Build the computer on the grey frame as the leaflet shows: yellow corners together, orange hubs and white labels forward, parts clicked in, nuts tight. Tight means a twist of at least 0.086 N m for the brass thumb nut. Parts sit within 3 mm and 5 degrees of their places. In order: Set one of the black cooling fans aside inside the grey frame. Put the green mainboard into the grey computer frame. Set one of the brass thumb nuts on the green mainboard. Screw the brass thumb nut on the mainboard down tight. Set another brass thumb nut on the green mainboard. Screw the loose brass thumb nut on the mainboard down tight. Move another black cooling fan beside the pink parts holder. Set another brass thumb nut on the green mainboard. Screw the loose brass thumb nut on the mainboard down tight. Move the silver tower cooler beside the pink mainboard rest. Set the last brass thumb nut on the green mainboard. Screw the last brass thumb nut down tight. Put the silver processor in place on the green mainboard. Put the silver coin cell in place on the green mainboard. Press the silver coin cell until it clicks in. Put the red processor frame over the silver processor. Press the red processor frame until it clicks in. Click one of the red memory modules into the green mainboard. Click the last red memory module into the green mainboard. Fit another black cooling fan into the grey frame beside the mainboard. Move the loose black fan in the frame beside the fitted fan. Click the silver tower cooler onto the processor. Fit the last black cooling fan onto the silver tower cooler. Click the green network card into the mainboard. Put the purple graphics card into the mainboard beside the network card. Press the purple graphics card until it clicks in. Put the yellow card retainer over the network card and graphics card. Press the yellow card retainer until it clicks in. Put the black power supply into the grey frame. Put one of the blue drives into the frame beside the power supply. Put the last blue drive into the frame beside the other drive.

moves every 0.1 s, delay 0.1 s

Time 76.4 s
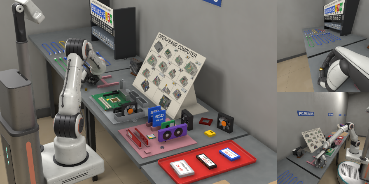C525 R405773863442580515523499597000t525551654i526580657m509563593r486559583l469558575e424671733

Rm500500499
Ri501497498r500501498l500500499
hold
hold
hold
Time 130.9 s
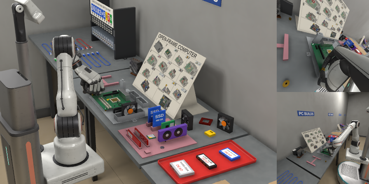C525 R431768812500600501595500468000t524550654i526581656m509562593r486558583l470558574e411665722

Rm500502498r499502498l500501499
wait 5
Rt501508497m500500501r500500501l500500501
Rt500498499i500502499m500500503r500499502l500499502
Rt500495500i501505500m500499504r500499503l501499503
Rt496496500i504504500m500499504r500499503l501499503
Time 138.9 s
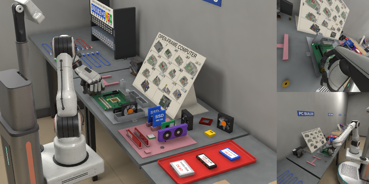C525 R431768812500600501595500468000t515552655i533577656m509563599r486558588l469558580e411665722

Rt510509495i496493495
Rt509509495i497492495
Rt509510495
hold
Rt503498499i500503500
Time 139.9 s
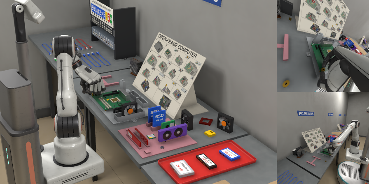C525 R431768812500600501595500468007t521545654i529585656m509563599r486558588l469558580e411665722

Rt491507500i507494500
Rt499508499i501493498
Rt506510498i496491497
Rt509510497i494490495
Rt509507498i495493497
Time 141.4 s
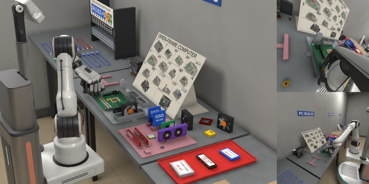C525 R431768812500600501595500468001t524549655i526580656m509563599r486558588l469558580e411665722

Rt500496500i499505500
Rt496498500i503503500
Rt490501500i508499500
Rt487504500i512495500
Rt489506500i510494500
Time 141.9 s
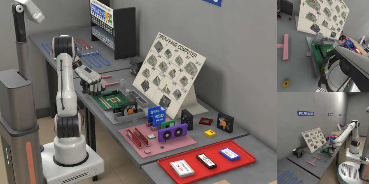C525 R431768812500600501595500468006t518546654i532584656m509563599r486558588l469558580e411665722

Rt496507499i504493499
Rt503509498i497492497
Rt508511498i494490496
Rt509507499i494492497
Rt508506498
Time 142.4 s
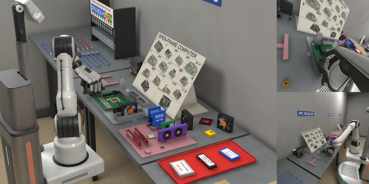C525 R431768812500600501595500468000t513555654i536575655m509563599r486558588l469558580e411665722

Rt509506497i496494496
Rt509506496i496494495
Rt510507496i495494495
Rt511507495i495494495
Rt511508495i496493495
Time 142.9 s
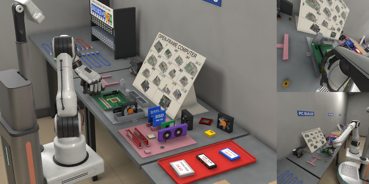C525 R431768812500600501595500468000t516552655i531578656m509563599r486558588l469558580e411665722

Rt510510495i497492495
Ri499492496
Rt503500499i499501500
Rt502497499i500504500
Rt501496500i499505500
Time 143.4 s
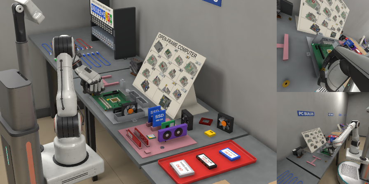C525 R431768812500600501595500468002t524548655i526581656m509563599r486558588l469558580e411665722

Rt499497500i501503500
Rt493499500i506501500
Rt488503500i511497500
Rt487506500i511494500
Rt492507500i506494500
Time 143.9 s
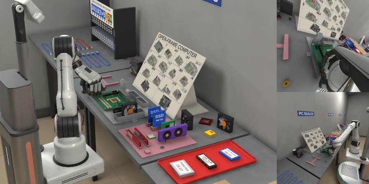C525 R431768812500600501595500468004t515547654i535583656m509563599r486558588l469558580e411665722

Rt500508499i499492498
Rt507510497i495490496
Rt509510497i494490496
Rt508507498i495493497
Rt508506498i495494496
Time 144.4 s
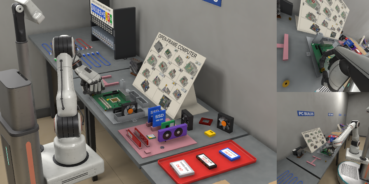C525 R431768812500600501595500468000t513555654i536575655m509563599r486558588l469558580e411665722

Rt509506497
Rt510506496i495494495
Rt511507495i495494495
Rt511508495
Rt511509495i497493495
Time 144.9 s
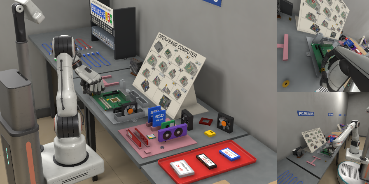C525 R431768812500600501595500468000t517551655i530579656m509563599r486558588l469558580e411665722

hold
Rt508511495i499491496
Rt503499500i499502500
Rt501496500i499505500
Rt500495500
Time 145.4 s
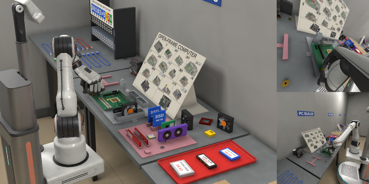C525 R431768811500600501595500468002t525549655i526582656m509563599r486558588l469558580e411665721

Rt495498500i504502500
Rt489502500i509498500
Rt487505500i512495500
Rt490507499i509494499
Rt498507499i503493499
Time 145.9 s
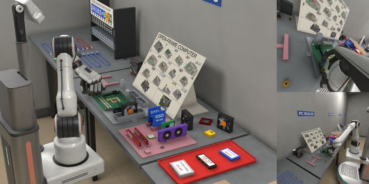C525 R431768812500600501595500468002t512549655i537581656m509563599r486558588l469558580e411665722

Rt504509498i496491497
Rt508510497i493490496
Rt509507498
Ri496494497
Rt509506497i496494496
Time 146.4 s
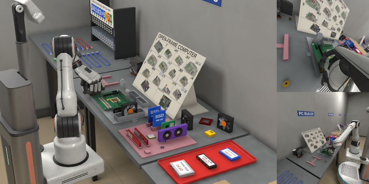C525 R431768812500600501595500468000t513554655i535576656m509563599r486558588l469558580e411665722

Rt509507496
Rt510507496i496494495
Rt510508495i495493495
Rt510509495
Rt509510495i497492495
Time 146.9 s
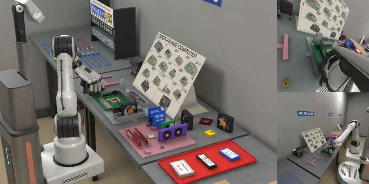C525 R431768811500600501595500468000t519551655i529579656m509563599r486558588l469558580e411665722

Rt508510495i499492496
Rt504499499i499501500
Rt502497499i499504500
Rt501496500i499505500
Rt497497500i502503500
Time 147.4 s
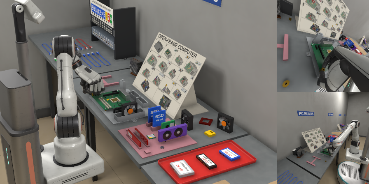C525 R431768812500600501595500468004t525547654i526583656m509563599r486558588l469558580e411665722

Rt491500500i507500500
Rt487504500i511496500
Rt488506500i511494500
Rt494507499i505494499
Rt502508499i499492498
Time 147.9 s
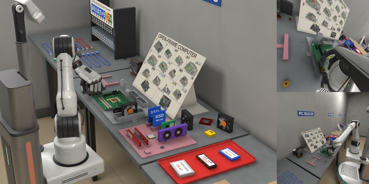C525 R431768812500600501595500468000t510550654i538580656m509563599r486558588l469558580e411665722

Rt508510498i494490496
Rt509510497i494490496
Rt508506498i495494497
Rt509506497
Rt509506497i495494496
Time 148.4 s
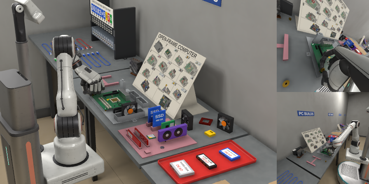C525 R431768812500600501595500468000t513554655i535576656m509563599r486558588l469558580e411665722

Rt510507496i496494495
Rt511507496i496494495
Rt511508495i496493495
Rt510509495
Rt509510495i498492495
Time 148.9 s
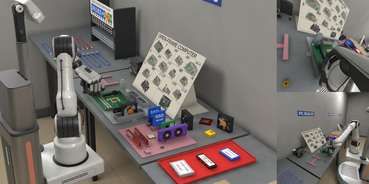C525 R431768812500600501595500468000t520550655i528579656m509563599r486558588l469558580e411665722

hold
Rt503498500i499503500
Rt501495500i499505500
Rt499496499i500505500
Rt494498499i505502500
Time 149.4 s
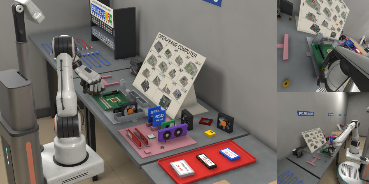C525 R431768812500600501595500468006t525546655i526584656m509563599r486558588l469558580e411665722

Rt488503500i510498500
Rt487506500i512494500
Rt491507500i508494500
Rt499508499i501493498
Rt505509498i495491497
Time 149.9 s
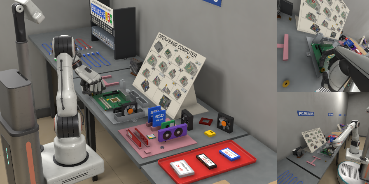C525 R431768812500600501595500468000t510552654i539579656m509563599r486558588l469558580e411665722

Rt508510497i493489495
Rt509507498i495493497
hold
Rt509506497i496494496
hold
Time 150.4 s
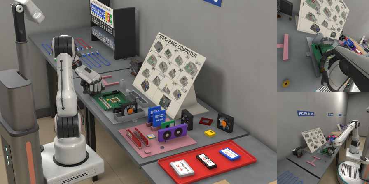C525 R431768812500600501595500468000t514554655i535576656m509563599r486558588l469558580e411665722

Rt510507496i496494495
Ri496494495
Rt510508496i496493495
hold
Rt508509495i498492495
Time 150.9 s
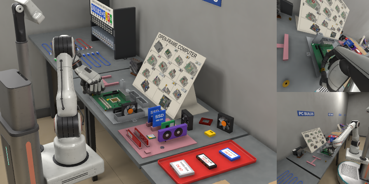C525 R431768812500600501595500468000t518551655i530579656m509563599r486558588l469558580e411665722

Rt502499499i499502500
Rt500496499i500505500
Rt499496500i501505500
Rt497498500i504502500
Rt494501500i507498500
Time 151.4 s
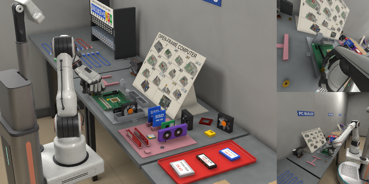C525 R431768812500600501595500468006t519546654i530584656m509563599r486558588l469558580e411665722

Rt491504500i508496500
Rt493506500i506495500
Rt498506499i502495499
Rt504508498i496492497
Rt508510497i493490496
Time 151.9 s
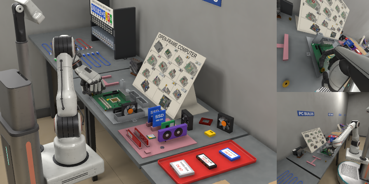C525 R431768812500600501595500468000t511553654i539578655m509563599r486558588l469558580e411665722

Rt509507499
hold
Rt508507497
hold
hold
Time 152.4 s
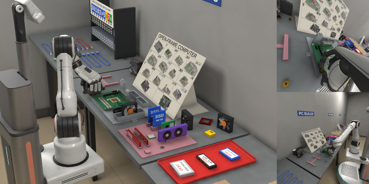C525 R431768812500600501595500468000t514553655i536576656m509563599r486558588l469558580e411665722

hold
hold
Rt507507497
hold
Rt506509496i496492495
Rt502506497i497496497
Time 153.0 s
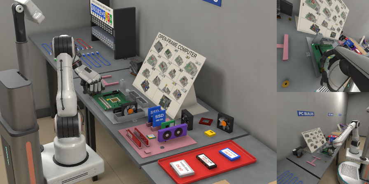C525 R431768811500600501595500468000t515553655i536576656m509563599r486558588l469558580e411665721

Rt498500499i501502499
Rt497497499i503504499
Rt499496500i501504500
Rt504494500i497505501
Rt509495500i492505500
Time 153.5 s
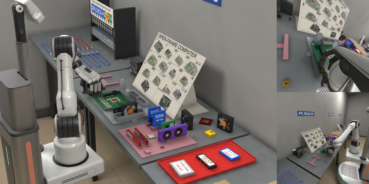C525 R431768812500600501595500468000t512550654i537580655m509563599r486558588l469558580e411665722

Rt510496500i491504500
Rt498501500i501499500
Rt500501500i500501501m500499504r500500503l500499502
Rt503501500i496502501m500499506r500498504
Rt506503500i494500500r500499505l501498505
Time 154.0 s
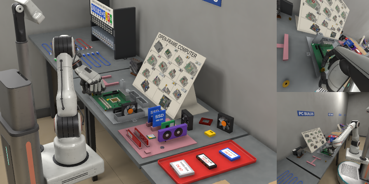C525 R431768812500600501595500468005t518547654i531584656m509563600r486558589l469558580e411665722

Rt504506500i497495500
Rt502500500
Rt501499500i500495500
Rt501501499i500499499
Rt501506498i501497498m500500498r500500497l500500498
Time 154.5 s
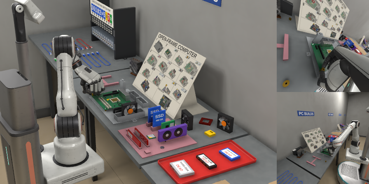C525 R431768812500600501595500468003t524547655i526582657m509562605r486557594l470556585e411665722

Rt501510496i501494496m500499495r500500496l501500496
Rt501510496i502493496r500500496
Ri501492496m500500495r500500496l501501496
Rm500500495r500500496l501501496
Ri501493497m500500496r500500496
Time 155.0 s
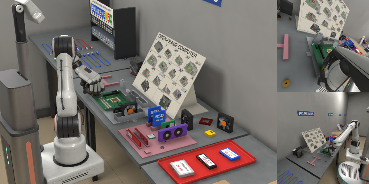C525 R431768812500600501595500468000t524550654i526581656m509562599r486557589l470557580e410665722

Rm500500496r500501496l500501497
Rm500500496r500501496l500501497
hold
Rm500501496r499501497l500501497
hold
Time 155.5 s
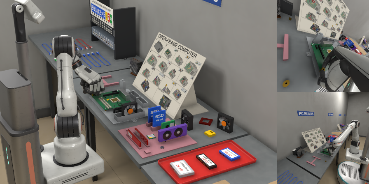C525 R431768812500600501595500468000t524550654i526581656m509562592r486558583l470558575e410665722

Rm500502498r499502498l500501498
hold
hold
Rm500500499r500502498
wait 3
Rt501507497m500500501r500500501l500500501
Rt500498500i500502500m500500503r500499502l500499502
Rt499495500i501505500m500499504r500499503l501499503
Rt495497500i504504500m500499504r500499503l501499503
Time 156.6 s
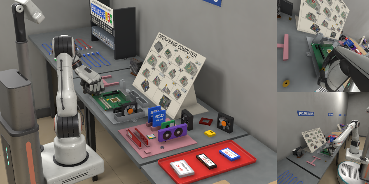C525 R431768812500600501595500468002t524549654i526581656m509564590r486560581l469559573e411665722

Rt491501500i509500500m500500503r500499503l501500503
Rt488505500i511495500m500500503
Rt490506500i508494500r500500502
Rt497507499i502494499m500500502l500500501
Rt505509498i497492497r500500502l500499501
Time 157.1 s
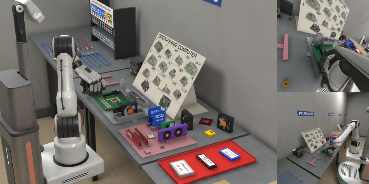C525 R431768812500600501595500468000t511550654i538580656m509563595r486559585l469558577e411665722

Rt509511497i494490496m500500501l501499501
Rt509507498m500500501l501500501
Rt509506498i495493497r500500501
Rt509506497m500500501
Rt510507496i495493495l500500501
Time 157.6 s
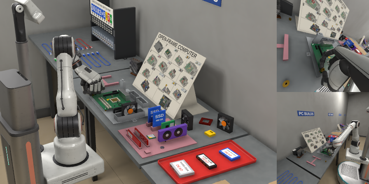C525 R431768812500600501595500468000t514554655i536576656m509563597r486559587l469558579e411665722

Rt510507496i495494495
Rt511508496i495494495
Rt511509495i496493495
Ri497492496m500500501
Rt508510495
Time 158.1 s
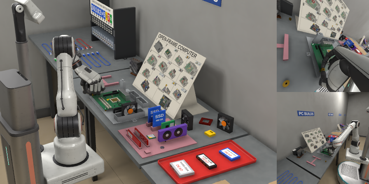C525 R431768812500600501595500468000t520550655i529579656m509563598r486559588l469558580e411665722

Rt503500499i498501500
Rt502497499i498504500
Rt501496499i499505499r500500501
Rt498497499i501504499
Rt493500500i507501500
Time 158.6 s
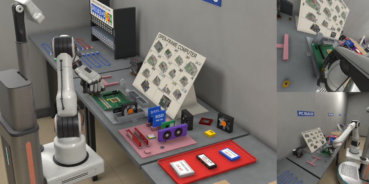C525 R431768812500600501595500468005t525547654i525583656m509563599r486559588l469558580e411665722

Rt488504500i511497500
Rt487506500i511494500
Rt493507500i506493500
Rt501508499i499492499
Rt507510498i494490497
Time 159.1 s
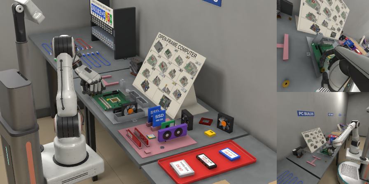C525 R431768812500600501595500468000t510551654i539580656m509563599r486559588l469558580e411665722

Rt509510497i494490496
Rt509507498i496493496
Rt509506497i496494496
Rt509506496i495494495
Rt510507496i495494495
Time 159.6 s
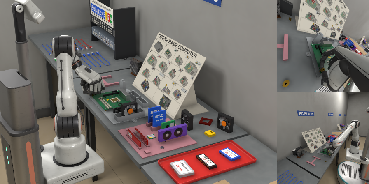C525 R431768811500600501595500468000t514554655i535576656m509563599r486559588l469558580e411665722

Rt510507496i495494495
Rt511508495i496493495
Rt511509495i496492495
Rt510510495i498492495
hold
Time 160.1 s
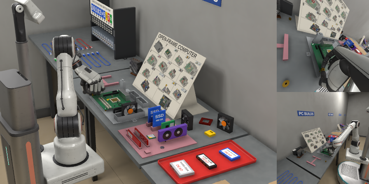C525 R431768811500600501595500468000t520550655i528579656m509563599r486559588l469558580e411665722

Rt503499499i499502500
Rt501496500i499505500
Rt499496500i500505500
Rt495498500i505502500
Rt489502500i510498500
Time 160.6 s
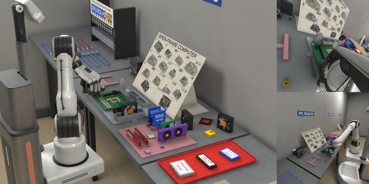C525 R431768812500600501595500468006t525546655i525585656m509563599r486559588l469558580e411665722

Rt487505500i512495500
Rt491507499i508494499
Rt498508499i502493499
Rt505510498i496491497
Rt508511497i493489496
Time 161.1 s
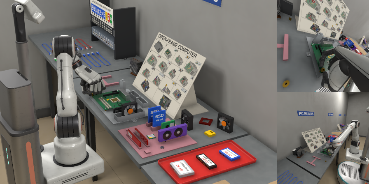C525 R431768812500600501595500468000t511553654i539578656m509563599r486559588l469558580e411665722

Rt509507498i495493497
hold
Rt509506497i496494496
Rt509507496i495494495
Rt510507495i495494495
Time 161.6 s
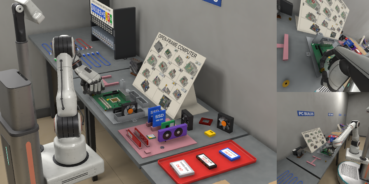C525 R431768812500600501595500468000t514554655i535576656m509563599r486559588l469558580e411665722

Rt510508495i495493495
Rt510509495i496493495
Rt510510495i497492495
hold
Rt503499500i499502500
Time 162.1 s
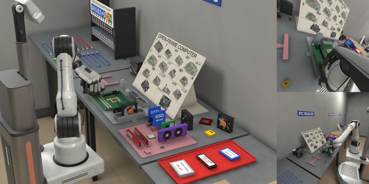C525 R431768812500600501595500468000t522550655i527580656m509563599r486559588l469558580e411665722

Rt501496500i499504500
Rt501496499i499505500
Rt497497499i502503500
Rt491501500i508500500
Rt487504500i512496500
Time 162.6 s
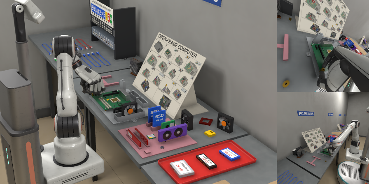C525 R431768812500600501595500468007t524545654i526585656m509563599r486559588l469558580e411665722

Rt489507500i511494500
Rt495507499i505493499
Rt503509498i498492497
Rt507510498i493490496
Rt509508498
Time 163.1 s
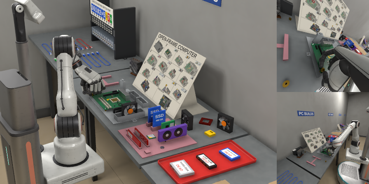C525 R431768812500600501595500468000t512554654i538576655m509563599r486559588l469558580e411665722

hold
Rt509507497i496493496
Rt509507496i495493495
Rt510507496i495493495
Rt511508495i495493495
